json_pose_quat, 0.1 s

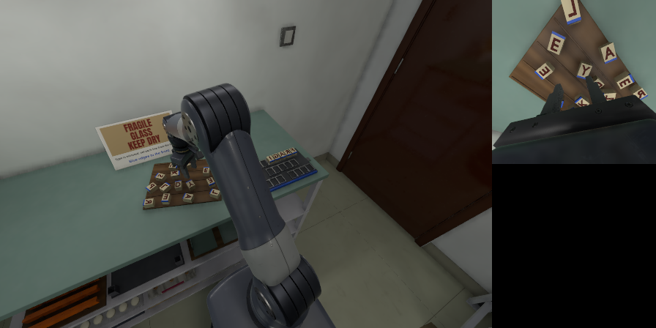R 573 90 938, 2 1 -100, -70 72 -1, 46. Base. Head -26 47. Camera 13 118 1522, 61 -31 -73, -45 -90 0
{"arm": {"position": [0.573, 0.090, 0.938], "rotation": [0.011, -0.377, 0.926, 0.000], "gripper": 0.046}, "base": [0.000, 0.000, 0.000], "head": [-0.462, 0.815]}

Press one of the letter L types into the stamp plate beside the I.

{"arm": {"position": [0.579, 0.142, 0.934], "rotation": [0.008, -0.328, 0.945, 0.002]}, "head": [-0.459, 0.815]}
